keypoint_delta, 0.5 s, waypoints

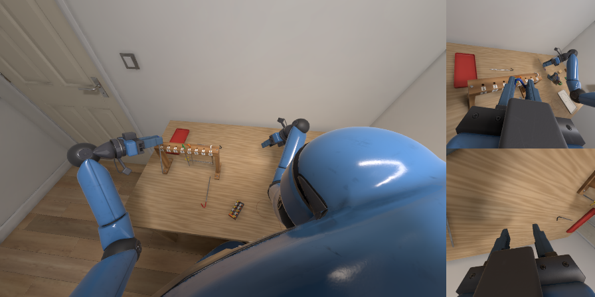R 259 652 579, -43 86 27, -86 -30 -42, 50. L -268 440 416, 66 38 65, 75 -31 -58, 26. Base. Head -33 50. Camera 1538, 0 77 64, 100 0 0

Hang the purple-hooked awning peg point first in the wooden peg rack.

R581512520605515422586550492 L534476529477430541515403514
